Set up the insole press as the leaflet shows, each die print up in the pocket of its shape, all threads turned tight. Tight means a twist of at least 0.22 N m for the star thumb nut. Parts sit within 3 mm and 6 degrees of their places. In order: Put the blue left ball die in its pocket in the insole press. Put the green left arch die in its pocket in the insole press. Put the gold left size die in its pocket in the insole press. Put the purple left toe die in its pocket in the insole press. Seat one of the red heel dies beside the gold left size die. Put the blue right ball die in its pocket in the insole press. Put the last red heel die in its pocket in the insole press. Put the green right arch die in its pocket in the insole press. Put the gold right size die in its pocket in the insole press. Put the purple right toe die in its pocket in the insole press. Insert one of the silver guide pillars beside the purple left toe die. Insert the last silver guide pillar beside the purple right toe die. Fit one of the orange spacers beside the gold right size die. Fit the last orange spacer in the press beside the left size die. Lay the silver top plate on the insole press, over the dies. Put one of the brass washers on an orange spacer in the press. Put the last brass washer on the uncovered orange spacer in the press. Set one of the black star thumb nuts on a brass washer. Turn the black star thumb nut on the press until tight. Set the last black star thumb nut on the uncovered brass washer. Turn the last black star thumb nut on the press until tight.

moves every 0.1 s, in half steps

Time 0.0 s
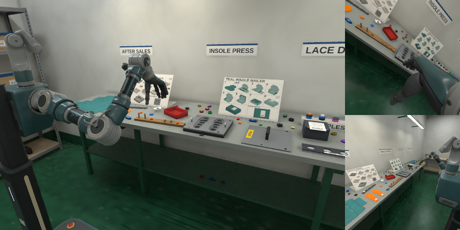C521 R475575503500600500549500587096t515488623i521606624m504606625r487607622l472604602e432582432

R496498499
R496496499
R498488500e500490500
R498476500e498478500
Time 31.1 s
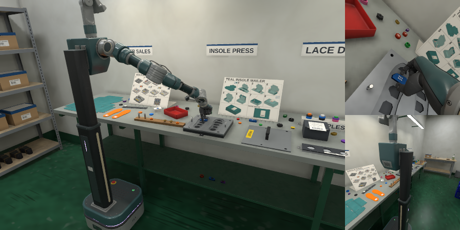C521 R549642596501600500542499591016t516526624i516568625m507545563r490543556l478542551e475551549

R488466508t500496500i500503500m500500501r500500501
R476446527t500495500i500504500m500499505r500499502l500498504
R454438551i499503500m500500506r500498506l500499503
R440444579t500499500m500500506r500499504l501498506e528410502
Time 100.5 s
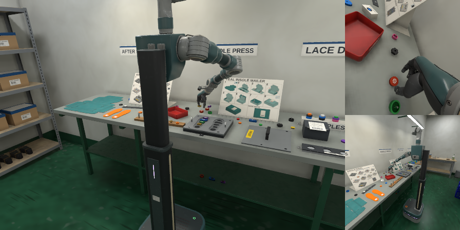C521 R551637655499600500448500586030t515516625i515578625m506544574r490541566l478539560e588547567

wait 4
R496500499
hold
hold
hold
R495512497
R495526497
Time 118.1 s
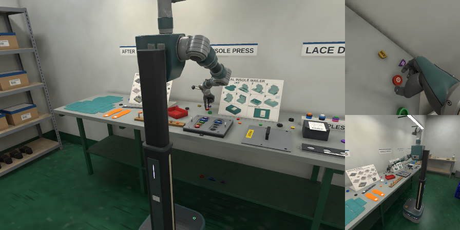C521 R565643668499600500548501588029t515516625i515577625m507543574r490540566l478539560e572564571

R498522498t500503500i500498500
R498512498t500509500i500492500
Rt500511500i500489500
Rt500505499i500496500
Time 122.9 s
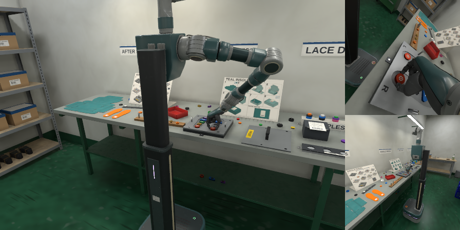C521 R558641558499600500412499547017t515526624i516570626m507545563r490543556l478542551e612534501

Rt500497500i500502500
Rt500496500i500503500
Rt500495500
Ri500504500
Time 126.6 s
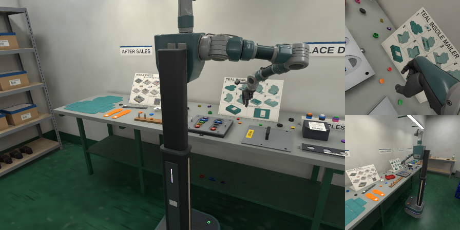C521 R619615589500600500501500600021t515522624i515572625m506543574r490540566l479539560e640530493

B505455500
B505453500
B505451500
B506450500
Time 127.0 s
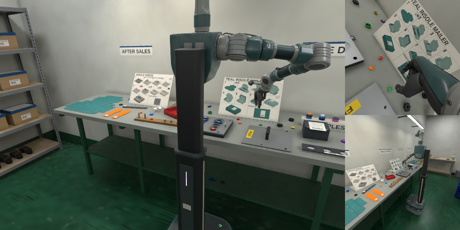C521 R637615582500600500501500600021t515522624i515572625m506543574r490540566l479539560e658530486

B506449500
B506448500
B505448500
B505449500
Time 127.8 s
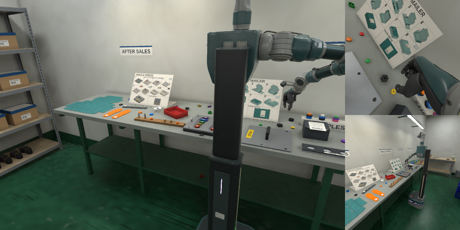C521 R677615566500600500501500600021t515522624i515572625m506543574r490540566l479539560e698530470

B505455500
B505458500
B504461500
B503464500
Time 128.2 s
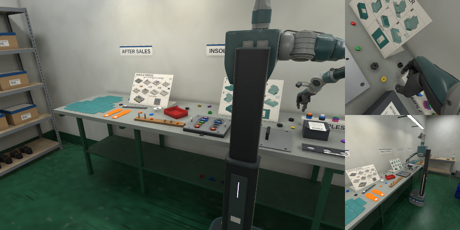C521 R694615559500600500501500600021t515522624i515572625m506543574r490540566l479539560e715530463

B503468500
B504471500
B503475500
B502478500
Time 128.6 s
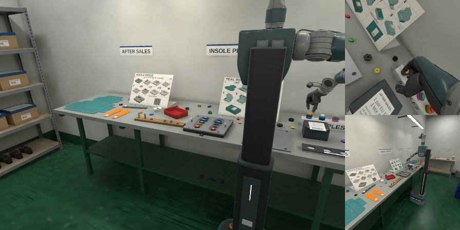C521 R706615554500600500501500600021t515522624i515572625m506543574r490540566l479539560e726530458

B502483500
B502487500
B501491500
hold
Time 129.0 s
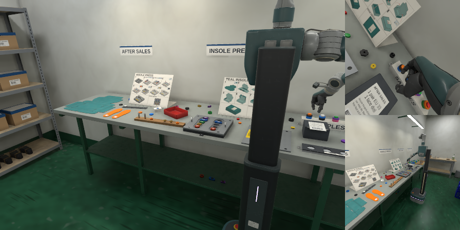C521 R712615552500600500501500600021t515522624i515572625m506543574r490540566l479539560e732530456

hold
hold
hold
hold
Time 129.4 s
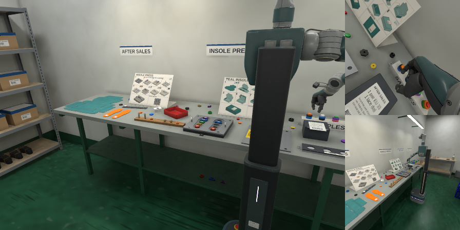C521 R711615552500600500501500600021t515522624i515572625m506543574r490540566l479539560e732530456

R500500502500502500500
R505502515500514500500
R511504533500528500500
R530502558500544500500
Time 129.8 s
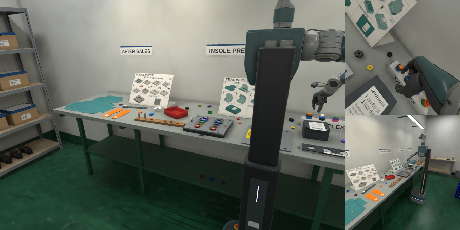C521 R713616555499600500511500599021t515522624i515572625m506543574r490540566l479539560e732532459

R548498580500558498500
R562496591500566498500
R569496595500566498500e485524595
R576500594500562500500e480520602
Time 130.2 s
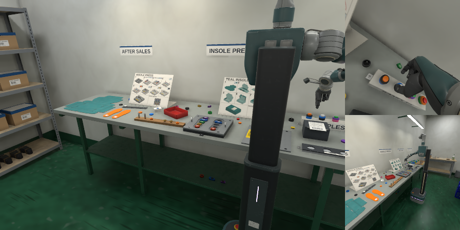C521 R726616573499600500553501585021t515522624i515572625m506543574r490540566l479539560e730538475

R576504594500560498500e470520608
R569522585500558498500
R559540574500552498500
R538554549500540498500
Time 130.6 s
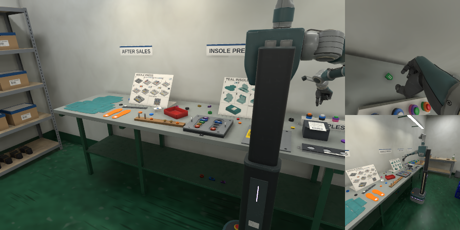C521 R741621591498600500583502556021t515522624i515572625m506543574r490540566l479539560e723544497

R519558527501526496500
R506554510501514496500
R502544502
R500536500
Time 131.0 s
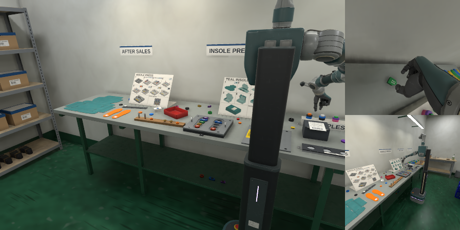C521 R744633595499600500589501545021t515522624i515572625m506543574r490540566l479539560e715551506

R498530500500502500500
R496518501
hold
hold
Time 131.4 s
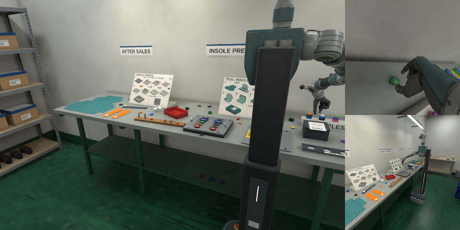C521 R744637595498600500590502544021t515522624i515572625m506543574r490540566l479539560e713553508

hold
hold
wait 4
R496512501
R495526503500502498500
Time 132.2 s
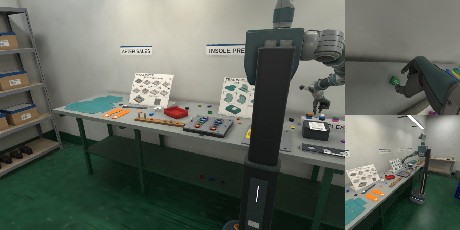C521 R744638595498600500590502544021t515522624i515572625m506543574r490540566l479539560e712554508

R494534501500504498500
R496530499
R498528498
R498522500
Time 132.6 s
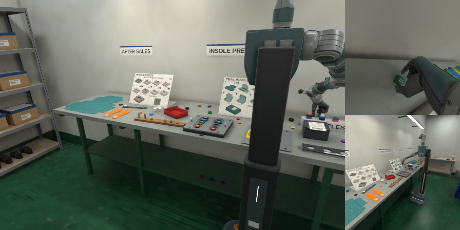C521 R743646596499600500590501543021t515522624i515572625m506543574r490540566l479539560e707557512

R497512497
hold
R497498497
Rt500502500i500497500
Rt500508500i500492500
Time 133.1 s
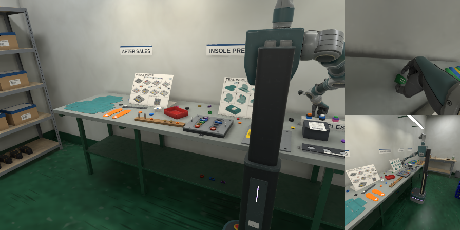C521 R743647596499600500590501543021t515522624i515572625m506543574r490540566l479539560e706558512

Rt500506500
Rt501505499i501495499m500500499r500500499l500500499
Rt500499500i500498500m500501500r500500499
hold
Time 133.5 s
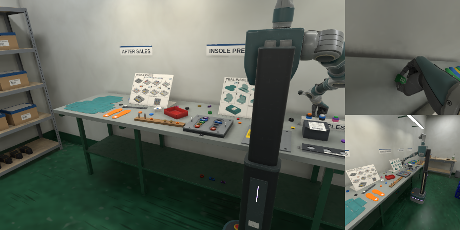C521 R743647596499600500590501543012t515528624i516565625m506544574r490540566l478539559e706559512

Rt500505499i500494498m500500499
Rt501513497i502487496m500500497r500500497l501501498
R497494497t501517496i502484495
R497478497m500500497r500500497l501501497e513484499
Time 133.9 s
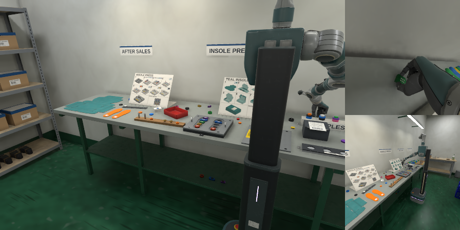C521 R743647596499600500590501543010t515529624i516562625m506544572r490540563l479540557e706558512

R493458496m500500497r500500497
R479430491m500500497l500500498
R463412484500498502500t502515495m500500497r500500497l500500498
R450408477m500500497l500500498
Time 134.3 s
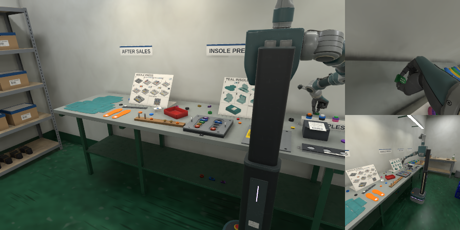C521 R741637595499600500590501543010t515529624i515562625m506544568r490540561l479540555e715551506

R443418471m500500497r500501497l500501498
R450430477e528466475
R461440483m500500497r500501498l500501498
R470454487
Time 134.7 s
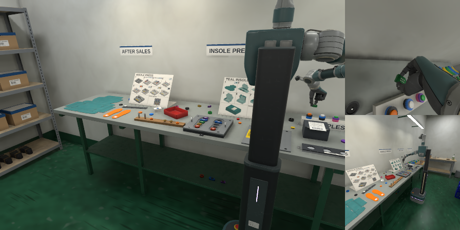C521 R731620590499600500590501544009t515529624i515562625m506544565r490541558l478541553e722544499

R474466488500502500500
R485482493m500501499r500501499
R493492496
hold
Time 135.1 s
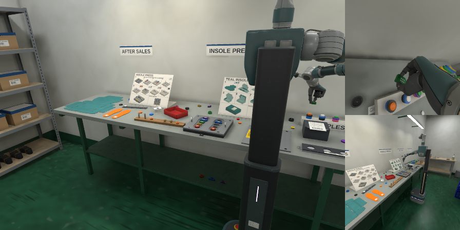C521 R727614588499600500590501543010t515529624i515562625m506545562r490542556l478541551e723543498

hold
hold
B498503500
B495509500
B491517500
